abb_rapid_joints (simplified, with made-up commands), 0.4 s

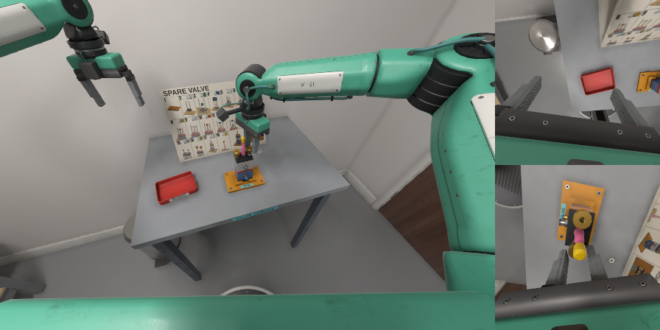R joints 111 19 -106 94 -70 80 -56, 575 -19 164, 0 0 -100, 80 60 0, 29. L joints 124 50 -109 83 110 -100 31, 625 378 302, 0 0 -100, 0 -100 0, 110. Torso joints 587. Camera 137 0 529, 69 -1 -72, -1 -100 0
T_ROB_R: MoveAbsJ [111.4,18.5,-106.3,93.9,-70.3,80.0,-55.9], v10, fine, tool0;
T_ROB_R: g_MoveTo 29.3;
T_ROB_L: MoveAbsJ [123.7,50.3,-109.1,82.8,109.9,-100.0,30.7], v10, fine, tool0;
T_ROB_L: g_MoveTo 110.0;
Set_torso [586.9];

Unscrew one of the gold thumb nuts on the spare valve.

T_ROB_R: MoveAbsJ [116.5,17.3,-112.6,95.2,-65.6,74.8,-1.4], v80, fine, tool0;
